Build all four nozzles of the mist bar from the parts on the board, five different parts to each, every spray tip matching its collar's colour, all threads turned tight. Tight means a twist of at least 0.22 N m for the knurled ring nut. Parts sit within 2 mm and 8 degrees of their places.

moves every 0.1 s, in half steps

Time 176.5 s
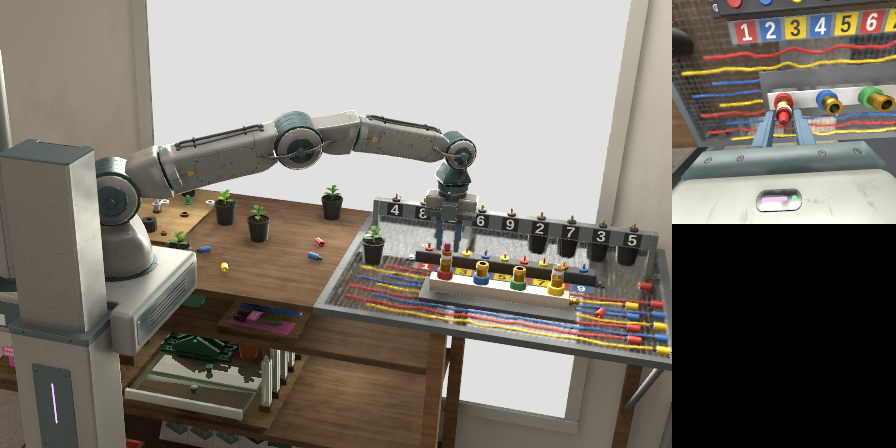C523 R572706707500600500597500477027e487639685

R499482502
R494462504
R474444518
R449444534
R425458551
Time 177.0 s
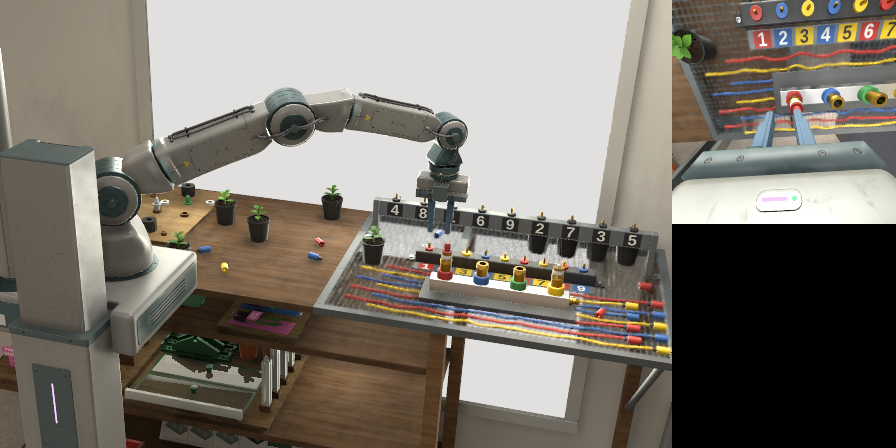C523 R565696712500600500597500477027e483626686

R412482558
R406496563
R404500562
R404502562
R403502564499498502500
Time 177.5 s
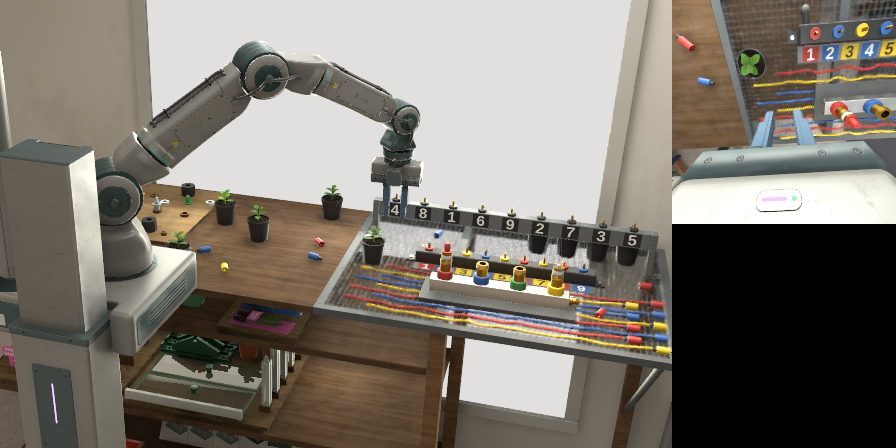C523 R540695728500600500597500476027e469604691

R405502564
R406502563
R406500563
R406500563
R405502564500498500500
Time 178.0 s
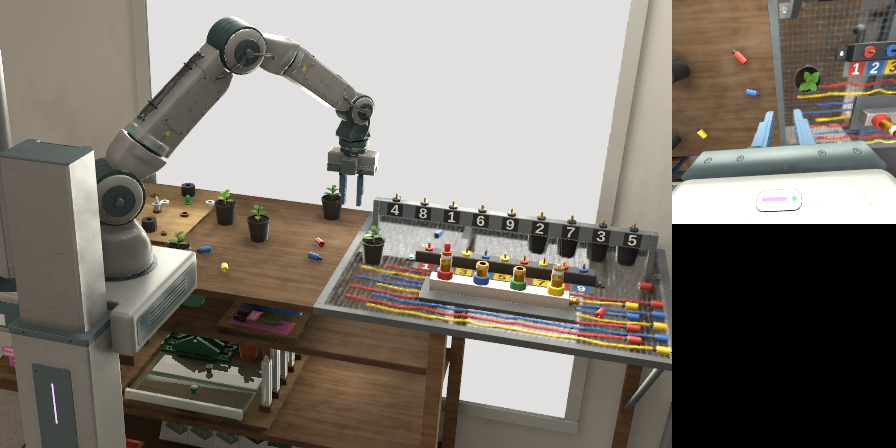C523 R517695743500600500597500477027e456594698

R406502563
R406500563
R406500563
R405502564
R405502564
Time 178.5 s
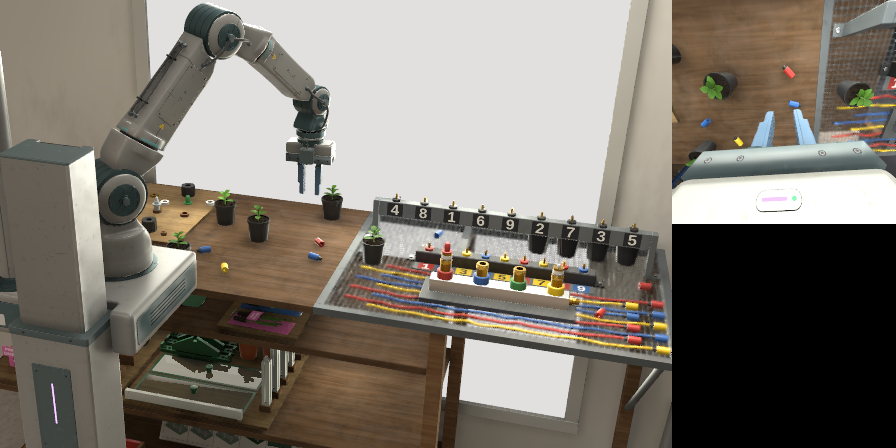C523 R490696761500600500598500478027e444589705

R404502562500498500500
R406502563
R406502563
R406502563e469500527
R406502563
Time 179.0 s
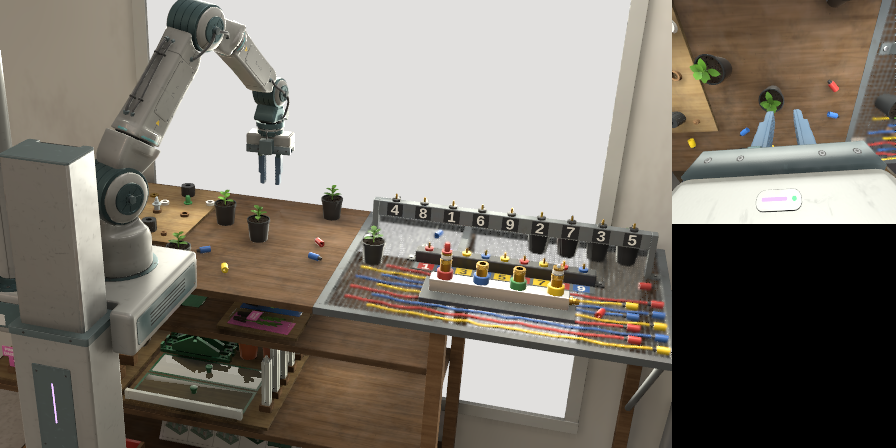C523 R465696777500600499598500479027e434587713

R406502563
R405502564502498501500
R405502564
R406500563
R406502563
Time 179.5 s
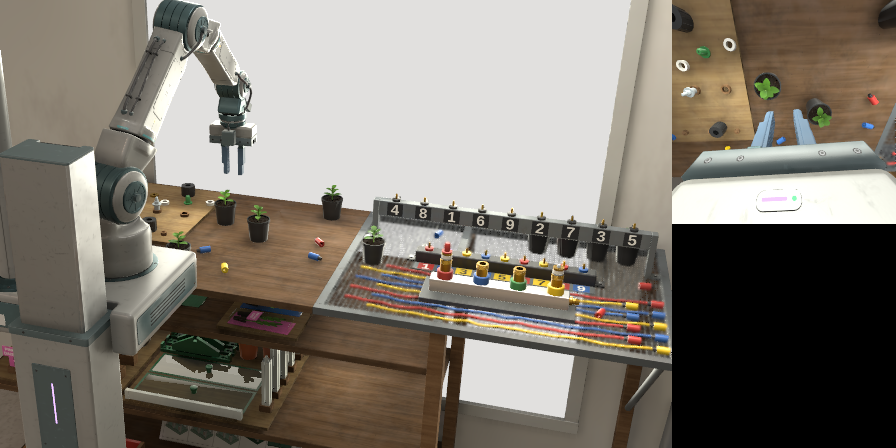C523 R440697794500600500598500479027e425589722

R406502563
R406502563
R406502563
R406504563500498500500
R406504563
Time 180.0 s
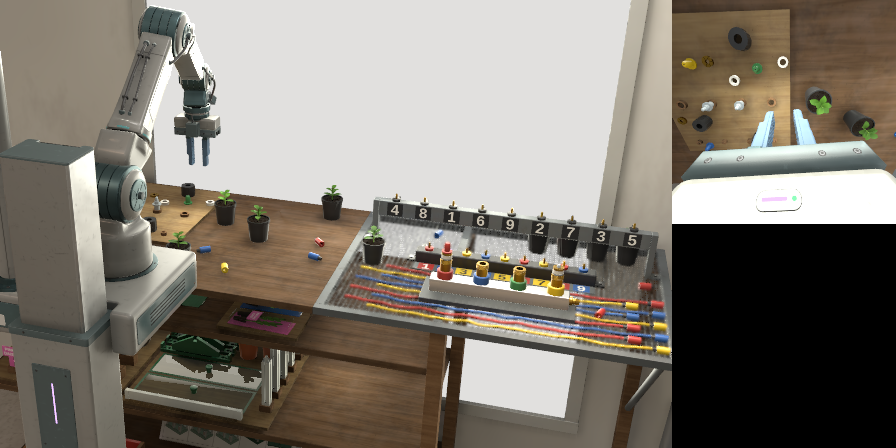C523 R415697810500600500598500480027e414595733

R406502563
R406502563
R406504563
R406508563
R406516561
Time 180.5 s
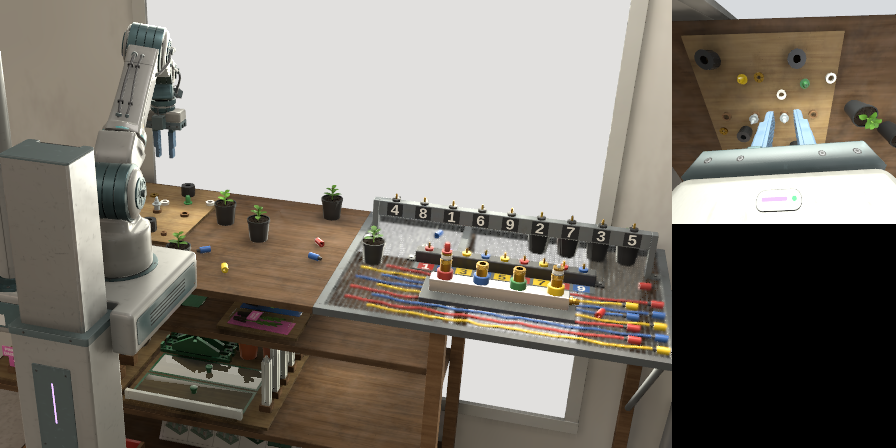C523 R392698825500600499598500480027e401607745

R410530558
R417546556
R431566547503498499500
R449580534
R471574519
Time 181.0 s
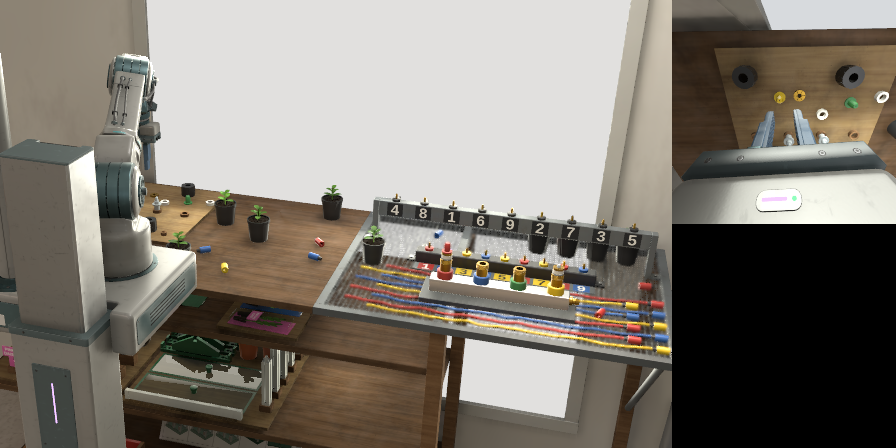C523 R372714838500600500598500481027e389628755

R488556508
R497528501
R500510500
R500500500500500500500
hold
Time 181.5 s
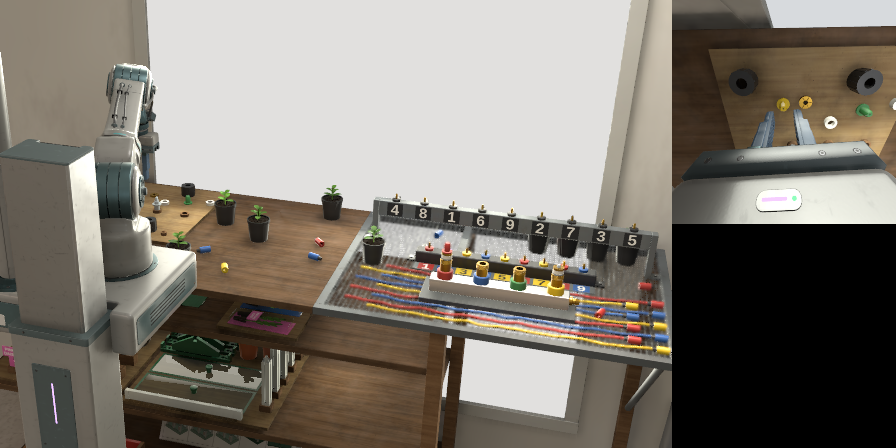C523 R371720839500600500598500481027e388634757

hold
R500512500
R500528500
R500542500
R500546500
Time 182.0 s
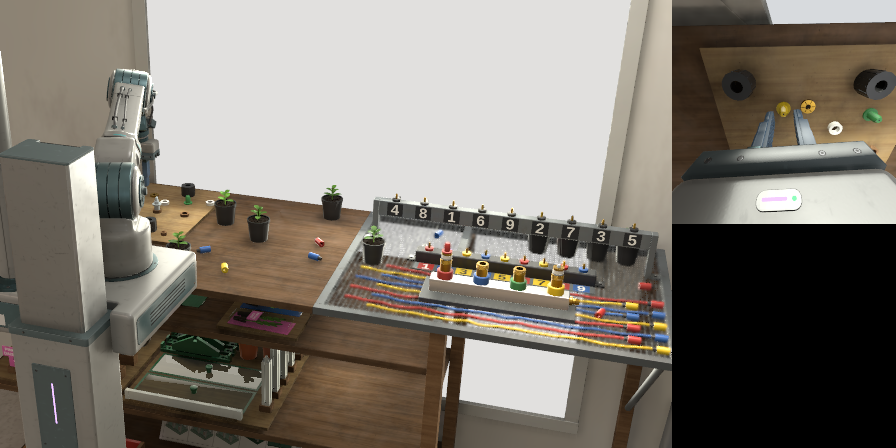C523 R371726839500600500598500481027e387636758

R502538501
R502526501
R500512500
hold
hold
hold
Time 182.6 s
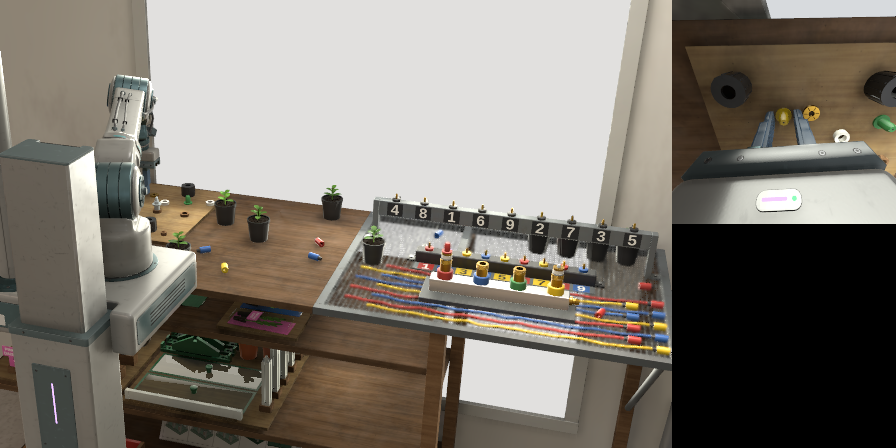C523 R371731839500600500598500481027e387640759

R500498500500500500482
hold
hold
hold
hold
R500500500500500500495
R500500500500500500504
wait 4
R502486501
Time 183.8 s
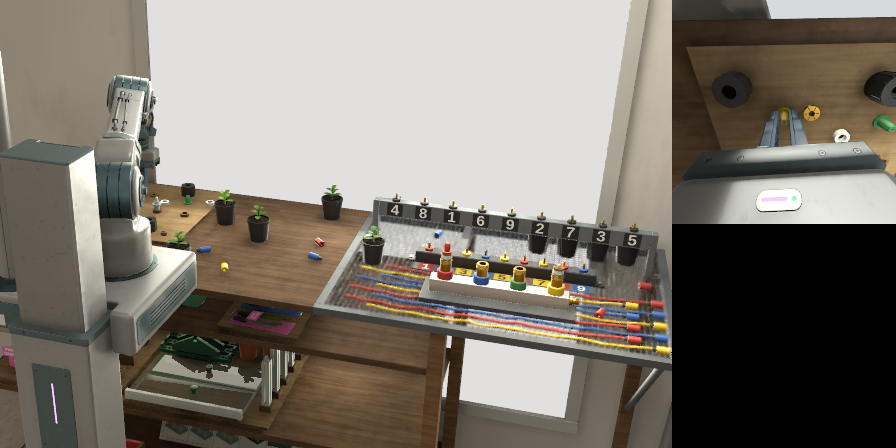C523 R371731839500600500598500481013e387640759

R502470501
R500444500
R501424498
R507404494
R514398486e519432477
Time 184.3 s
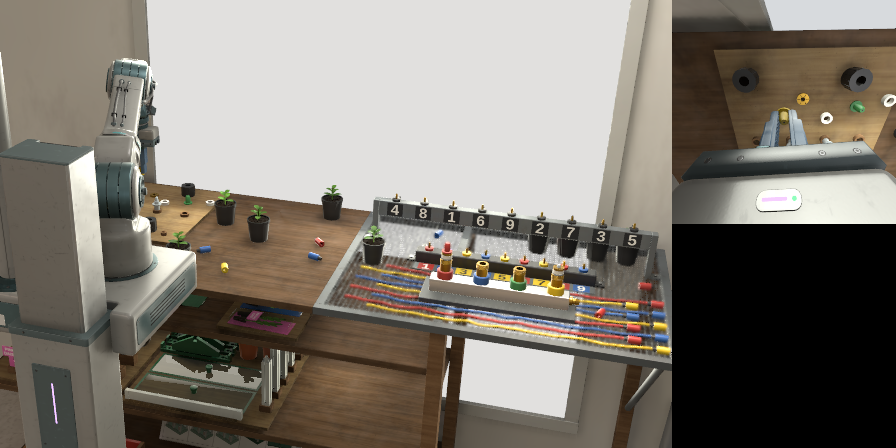C523 R372712838500600500598500481013e388631756

R528402472
R542414456
R557434440
R567454431
R573474425
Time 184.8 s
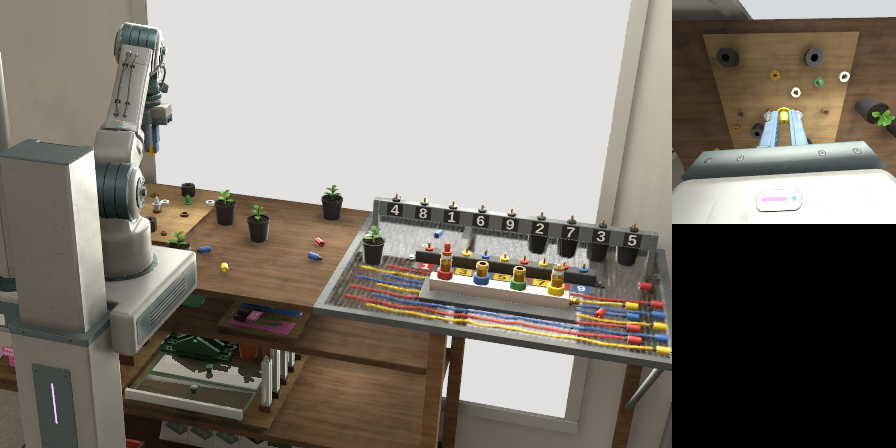C523 R383695826500600501598500481013e397607745

R575488421
R575496420
R575498420
R575498421
R575498421
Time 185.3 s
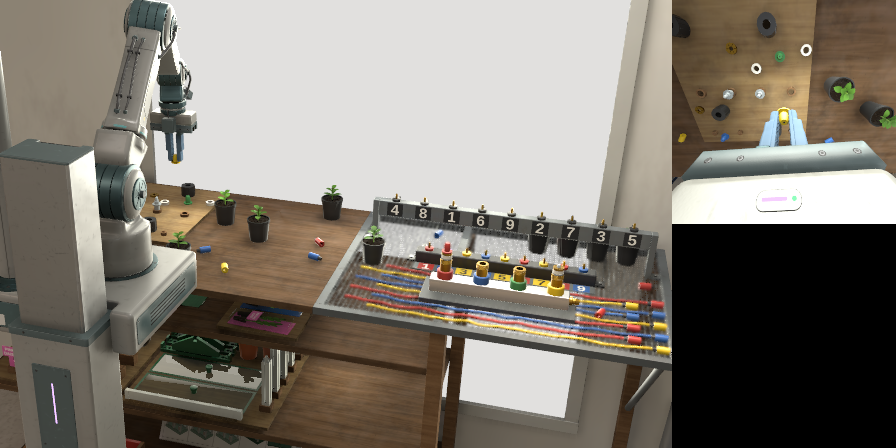C523 R405694804500600501598500481013e407591730

R575500420497500501500
R575500420
R575500421
R569498426500500500500
R554498441
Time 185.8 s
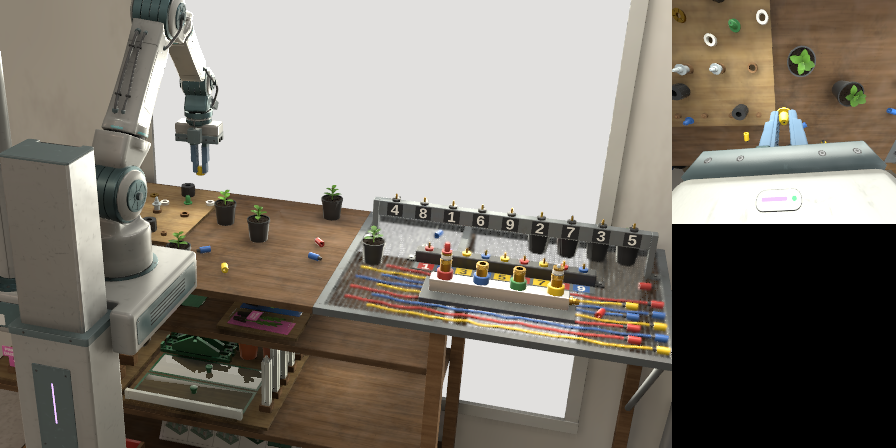C523 R424694784500600500598500481013e414582716

R539498459
R520500480
hold
hold
hold
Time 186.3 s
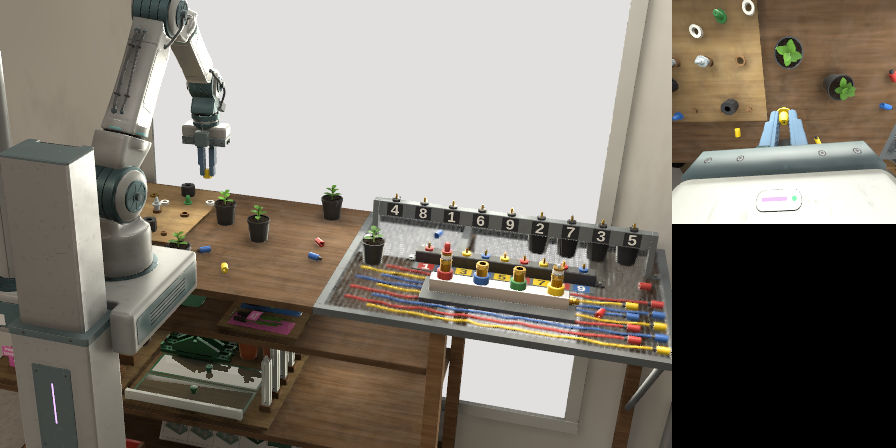C523 R427694780500600500598500481013e416580713

B499500498
B497500492
B493500483
B489500473
B486500465
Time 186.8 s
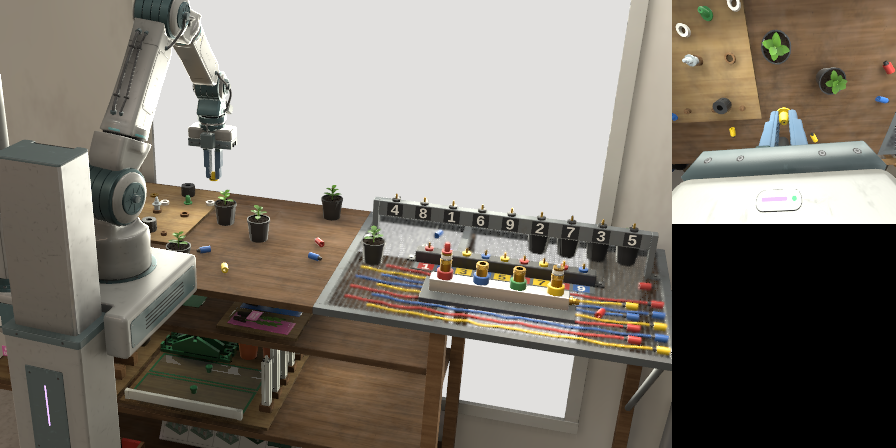C523 R433694775500600500597500476013e418580709

R501500498 B482501457
B479501449
R503500499 B476501442
B474502437
B471502431
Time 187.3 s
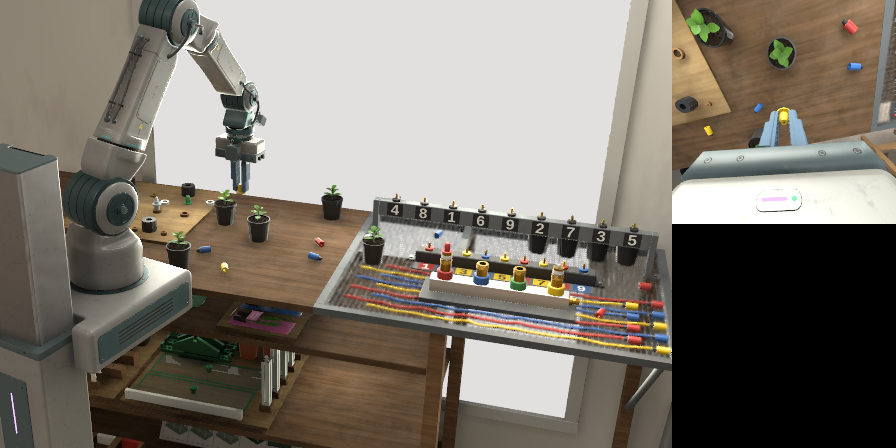C523 R453694753500600500590500457013e424581693

R501498498 B469502426
B467502423
B466503418
B465503415
R501500498 B464503414
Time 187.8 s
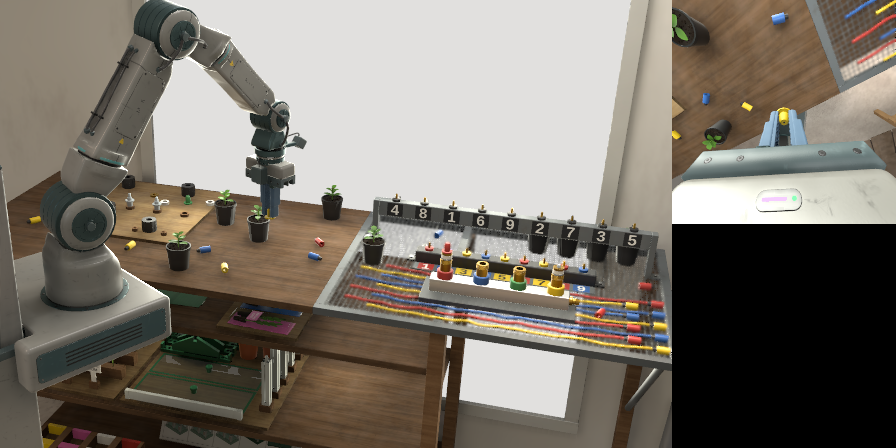C523 R473694715500600500574500433013e428580667

B464503415
B464503415
B465503416
B466503419
B467503423
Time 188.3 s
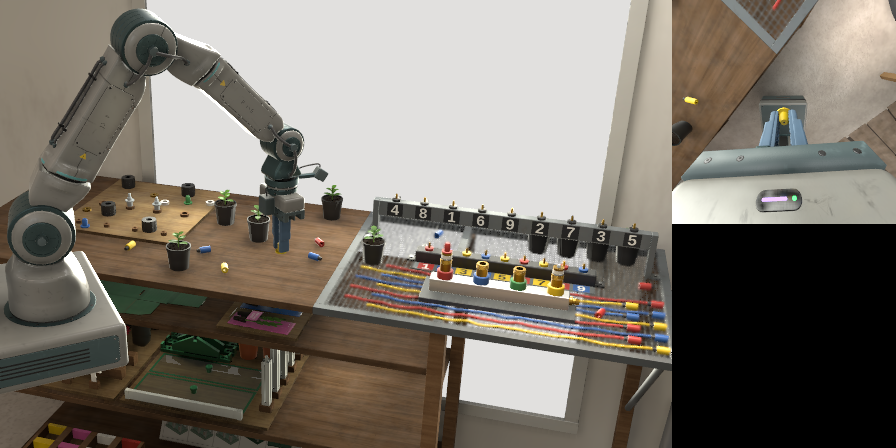C523 R481694670500600500550500413013e423580638

B469503428
R499500502 B471503433
B474502438
B476502446
R499500502 B479502452
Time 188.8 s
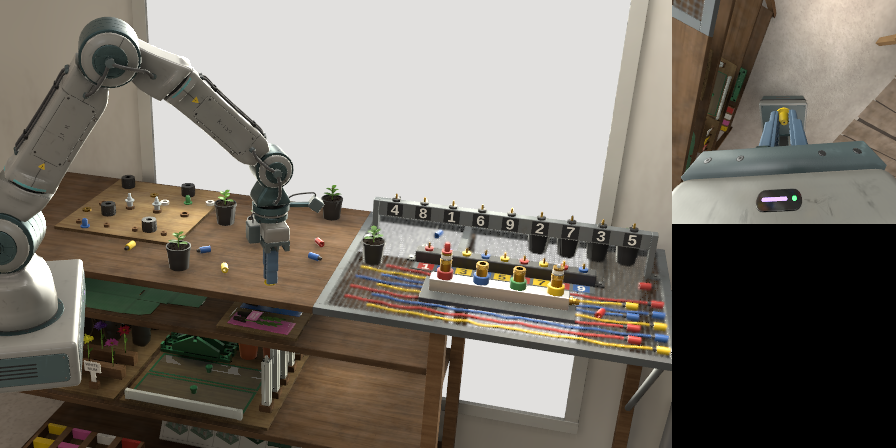C523 R477694636500600500529500404013e413580617

B482502458
B486501466
B489501475
R501500503 B493501483
B497501490
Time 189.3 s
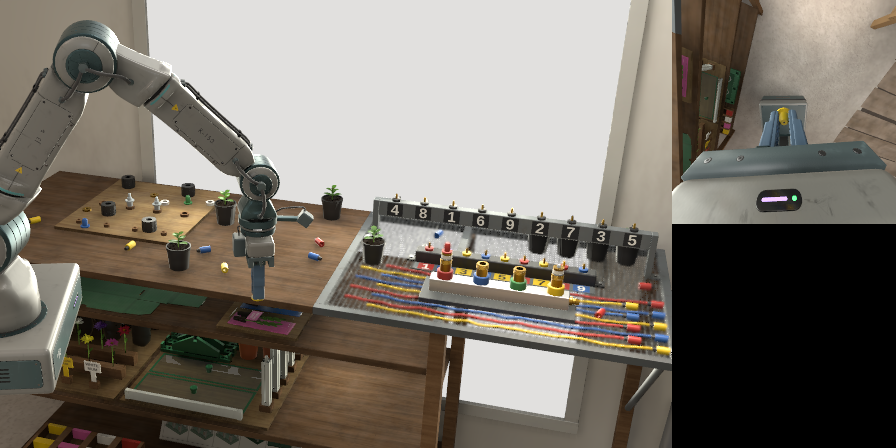C523 R473694623500600500519500402013e406580609

R501500503 B504501491
B514501481
B527500463
R503502497 B539499443
B549497429
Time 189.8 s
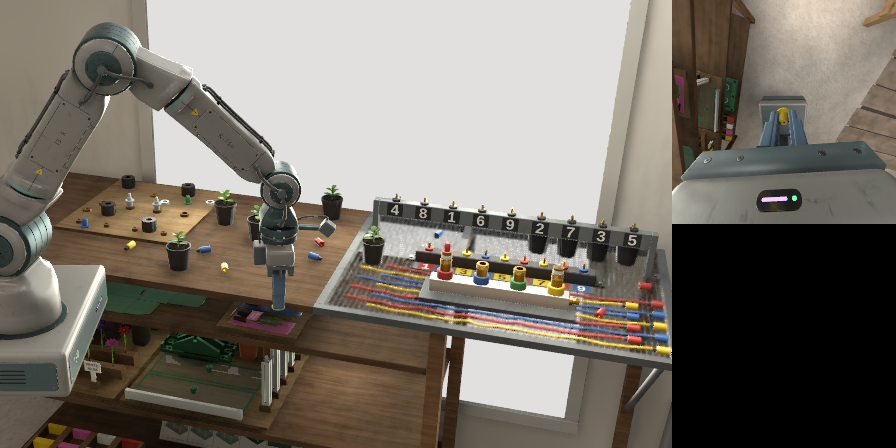C523 R486694612500600500510500400013e416580605

R501502496 B556496422
B560495418
R501500496 B561495419
B558495423
B553495430
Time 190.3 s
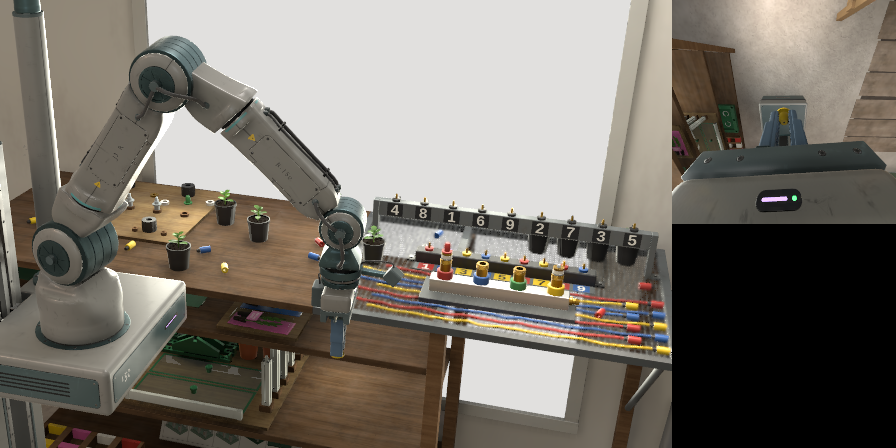C523 R512694572500600500483500401013e443580585

R497500501 B545496441
B535497456
R499498504 B523498474
B510498490
R498498506 B503498504
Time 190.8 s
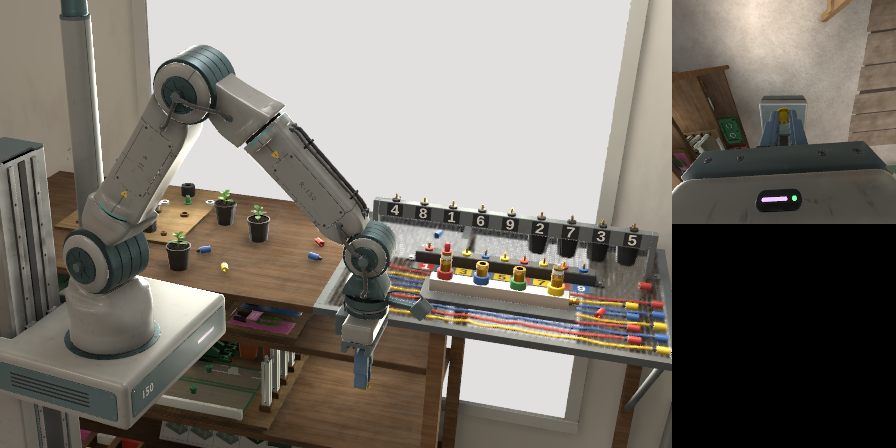C523 R520694553500600500471500404013e455580572

B502498513
R500500500 B506498521
B509499528
R502500501 B512499536
B514499544
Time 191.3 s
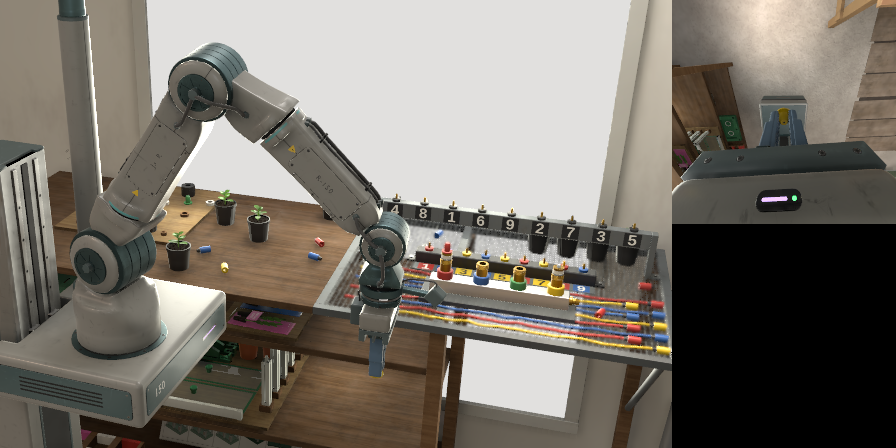C523 R526694562500600500478500402013e460580575

B517499551
B519499559
B521500567
R499500502 B522500574
B524501580
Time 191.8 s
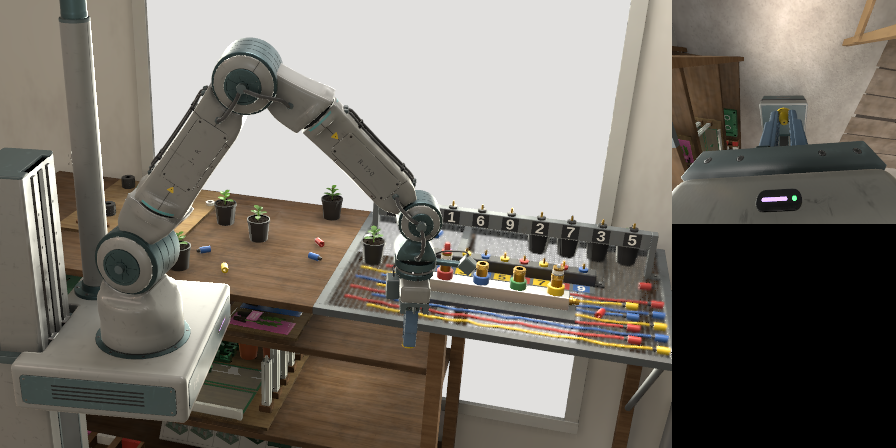C523 R543694589500600500500500400013e473580586

B526501584
R502500501 B528501589
R501500503 B529502593
B529502597
B529503599
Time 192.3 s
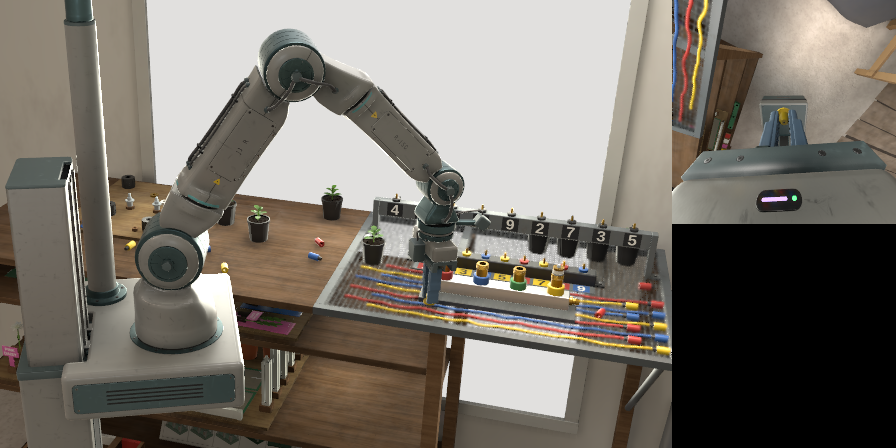C523 R554694629500600500529500404013e488580605

B530503598
B531503598
B530503595
B530503594
B529503591
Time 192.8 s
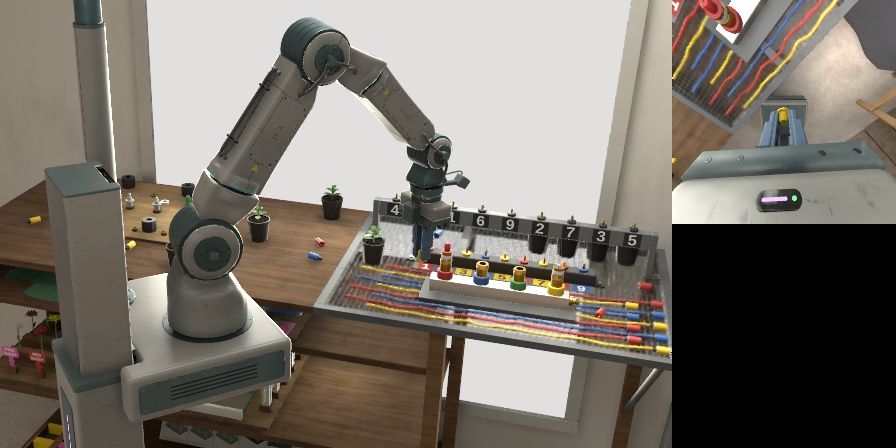C523 R553694669500600500555500417013e497580630

B528503587
B527503583
B526503577
B524503571
R501500498 B522503565
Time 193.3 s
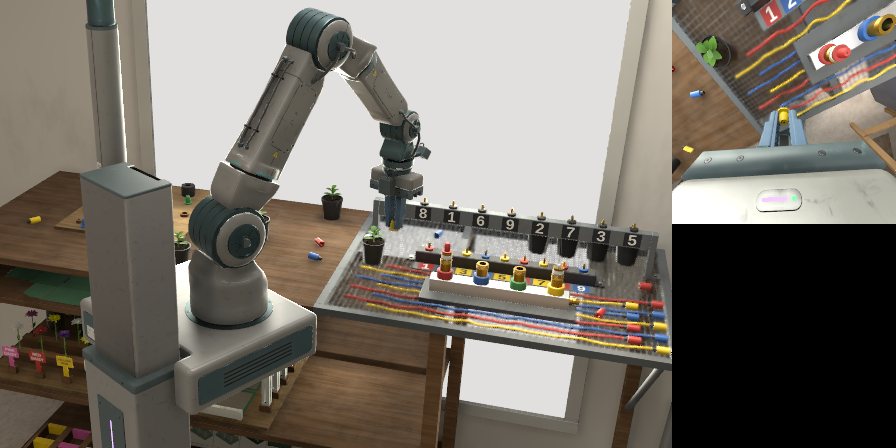C523 R539694711500600500578500438013e498580655

B520503558
B517502550
B515502542
R501500498 B513502535
B510502529
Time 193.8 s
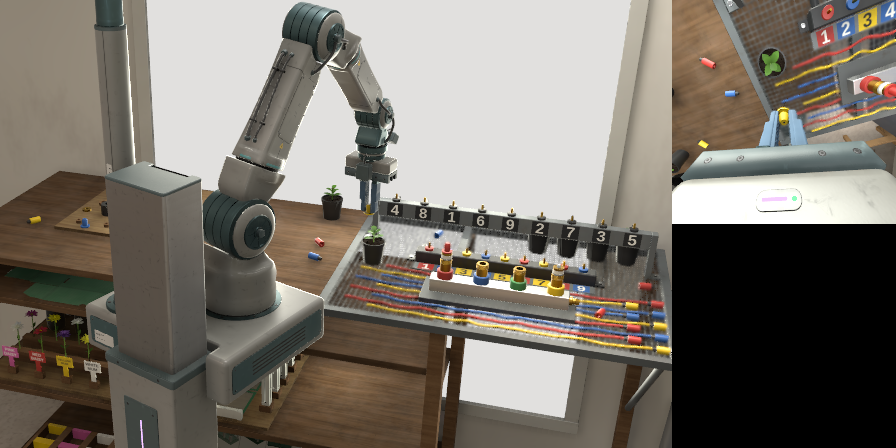C523 R527694731500600500588500452013e496580670

B507502520
R501498498 B505502513
R503498497
R503500499
hold
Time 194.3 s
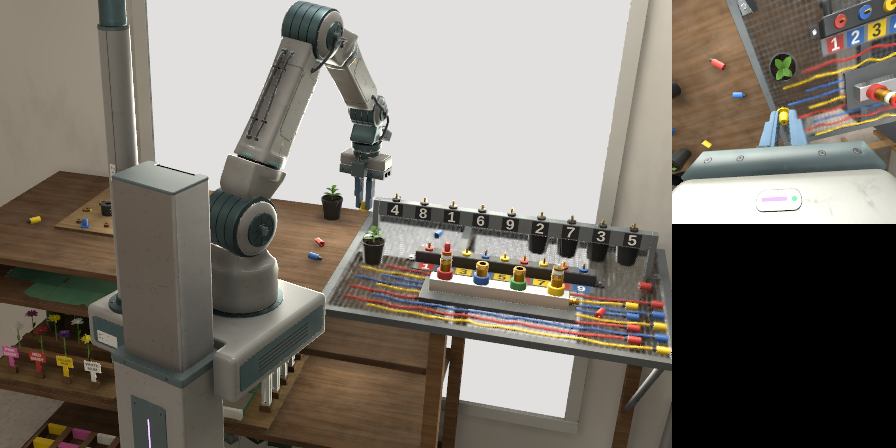C523 R525694734500600500589500454013e495580673

hold
hold
B500500501
B503500509
B508500525
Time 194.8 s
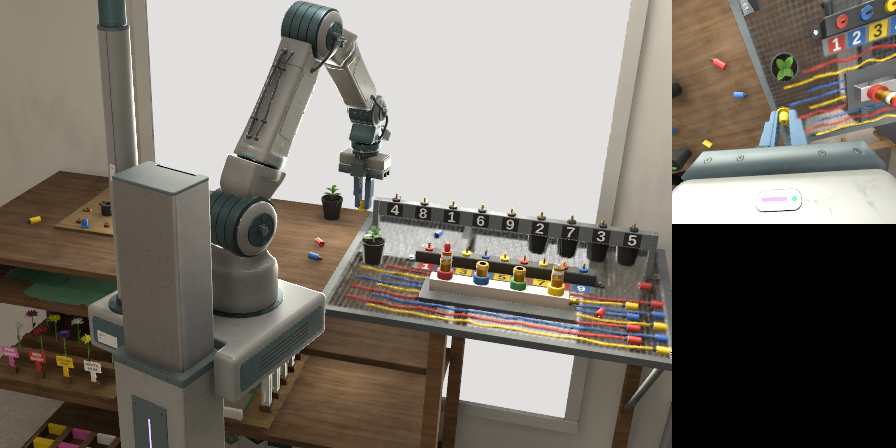C523 R523694735500600500590500456013e495580674

B513501543
R497500503 B517501555
R497500501 B520501560
B520501559
B517501552
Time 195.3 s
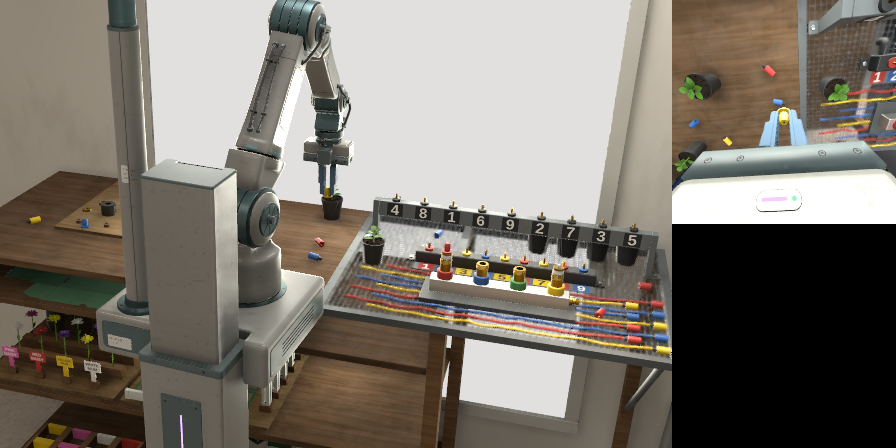C523 R503694755500600500597500474013e487580688

B513500540
B507500524
hold
R503500497
hold
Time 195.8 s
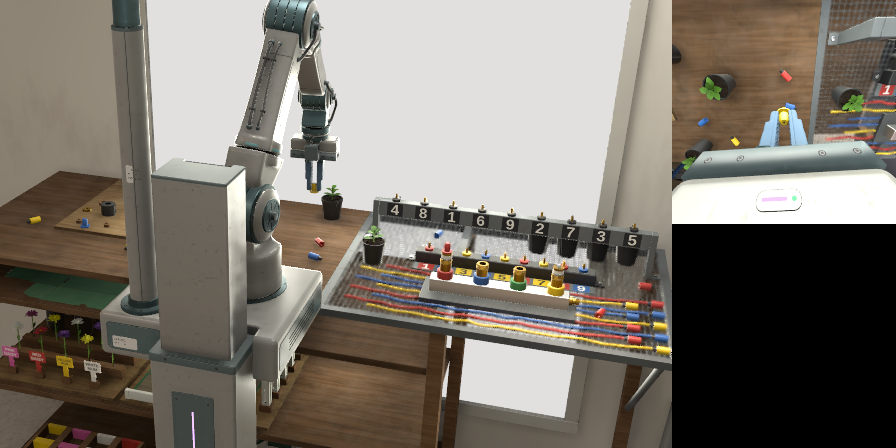C523 R495694760500600500598500481013e484580694

hold
R499500502
hold
hold
hold
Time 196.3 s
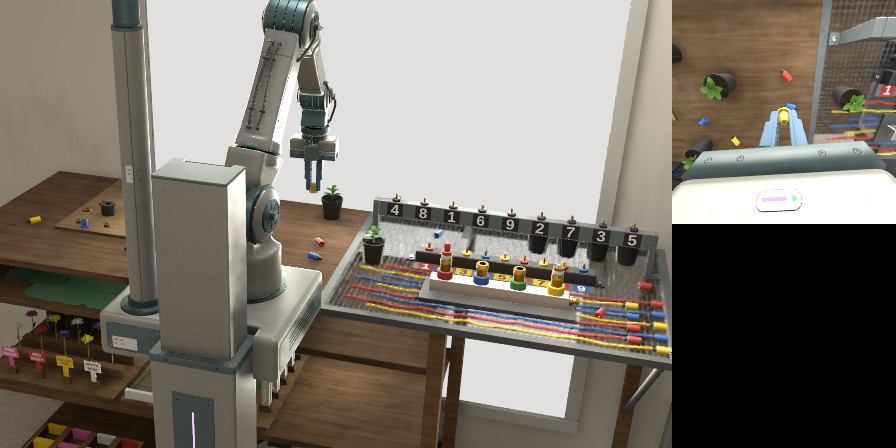C523 R495694761500600500598500482013e483580694

hold
hold
R519500490
R540500479
R569500464
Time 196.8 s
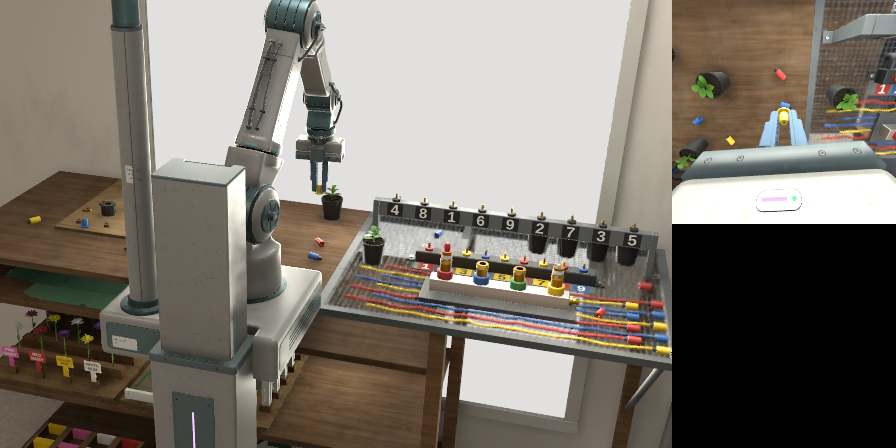C523 R500694758500600500598500482013e485580693

R588502454500502500500
R598502450
R603500447
R603500447
R603502447500502500500
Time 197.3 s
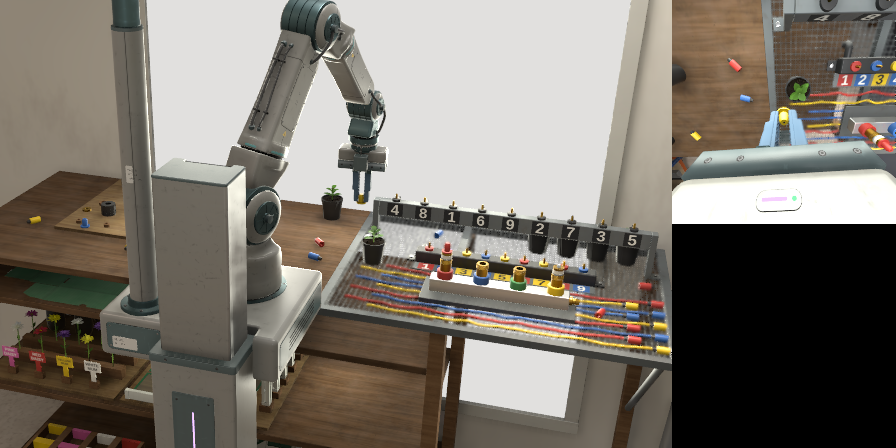C523 R524694746500600500598500481013e494580686

R602502447
R602502447
R602502447
R602504447498502499500
R603502449
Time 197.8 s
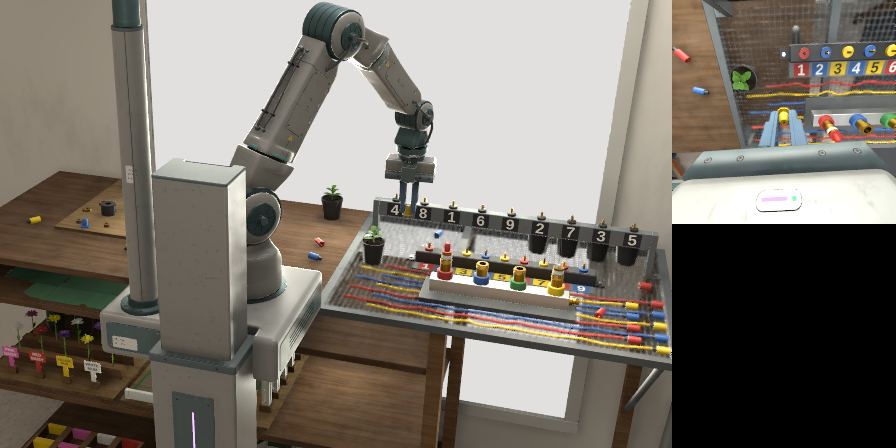C523 R553695731500600500598500479013e505582681

R603502449500502500500
R602502447
R602502447
R602502447
R602502447500502500500
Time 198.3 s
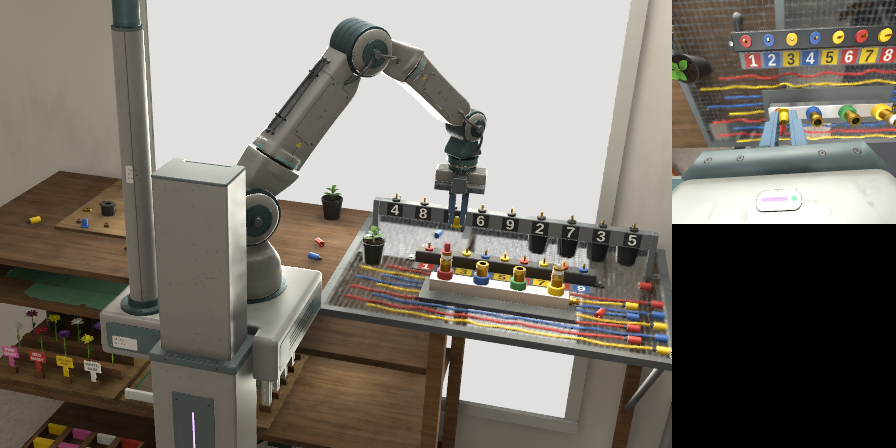C523 R577695719500600500598500479013e518588677

R602502447
R603502449
R603502449499502497500
R602504447
R602504447
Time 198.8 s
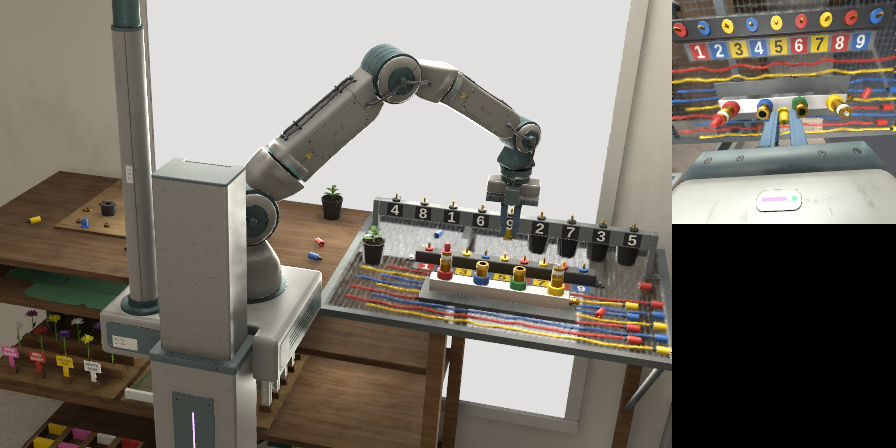C523 R607696704500600500597500477013e532600673

R601504448500502500500
R601506448
R593510452
R572518463
R545524478
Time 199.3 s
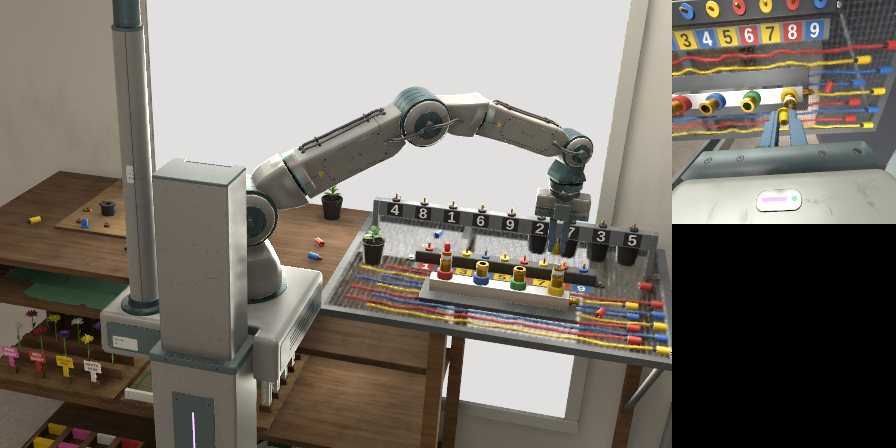C523 R630699692499600500597501477013e547619669

R519516490
R505506498
hold
hold
R501512503
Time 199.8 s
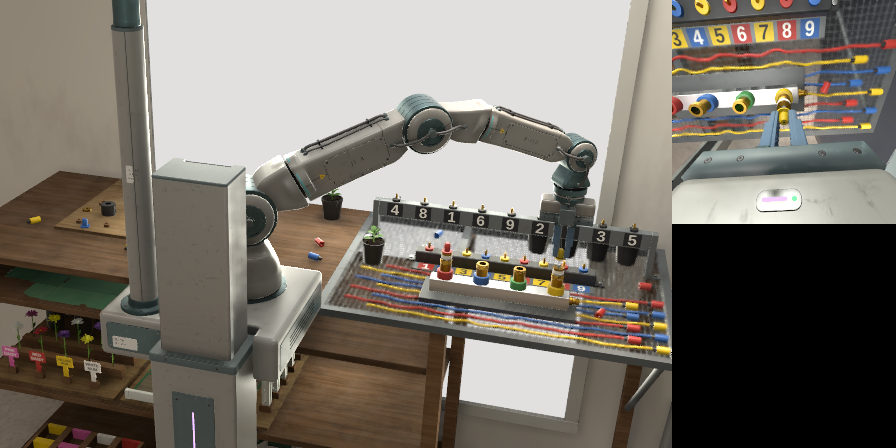C523 R631701692500600500597500477013e549623668

R500524504
R500530504
R499526502
R498514499
hold
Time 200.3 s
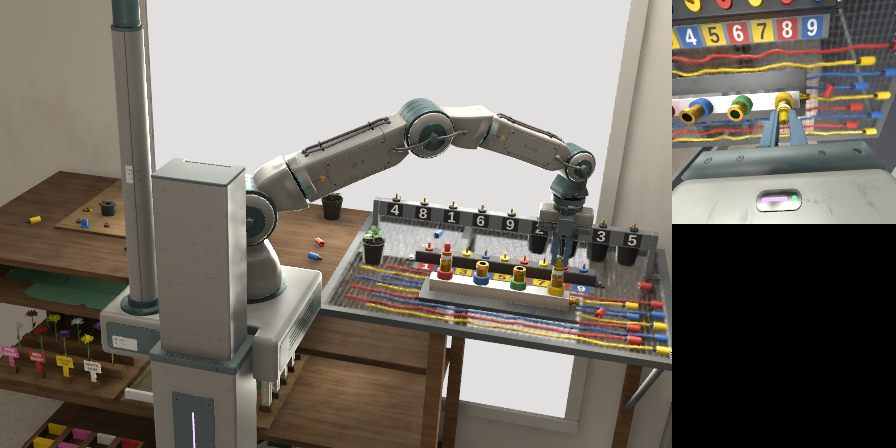C523 R631706692500600500597500477013e550625669

hold
R500502500500500500514
hold
hold
hold
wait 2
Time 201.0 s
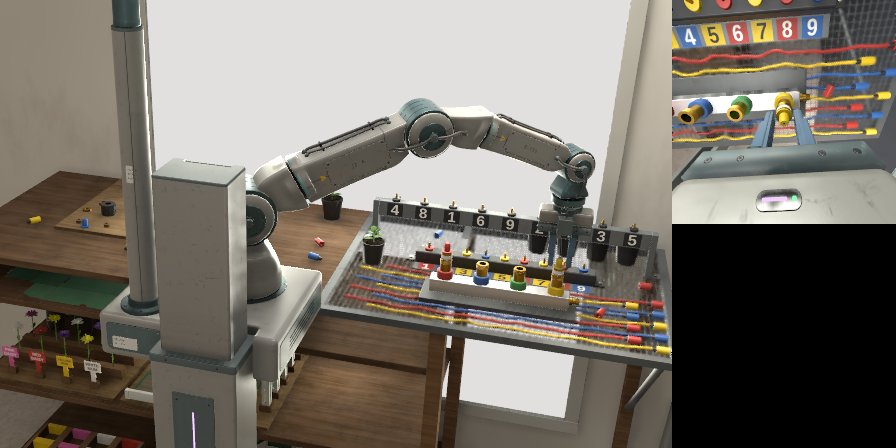C523 R631706692500600500597500477027e550625669

R500480500
R495458502
R470440512500496500500
R440442522500492500500
R413460533500490500500
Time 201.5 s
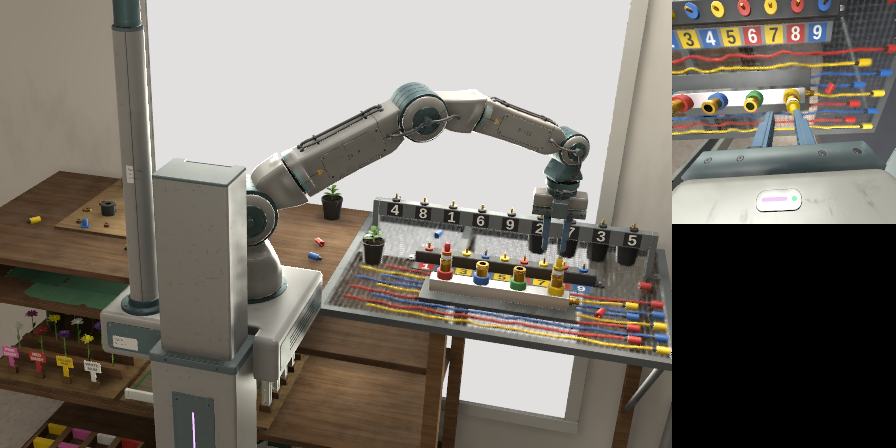C523 R627698694500600500598500478027e545614669

R397484536500490500500
R391498540499488502500
R391500540501488503520e442434501
R391500540502486501500e442442500
R391500538500486500500e443446504
